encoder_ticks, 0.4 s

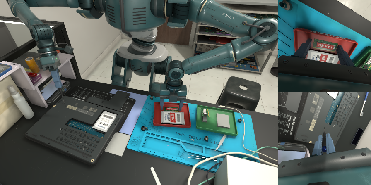R joints 98 65 -110 128 -107 56 -60, 416 -198 169, 32 26 -91, 73 55 41, 10. L joints 77 68 -122 135 -128 64 -88, 252 253 20, 1 0 -100, -25 97 0, 73. Torso joints 413. Base. Camera 824 327 625, -69 -28 -67, -35 94 -3
3166,2789,797,3504,834,2688,1366,10,2925,2819,658,3584,589,2781,1047,73,413,0,0,2048

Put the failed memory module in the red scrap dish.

3167,2790,797,3505,835,2688,1366,0,2945,2858,663,3610,601,2790,1019,73,413,0,0,2048
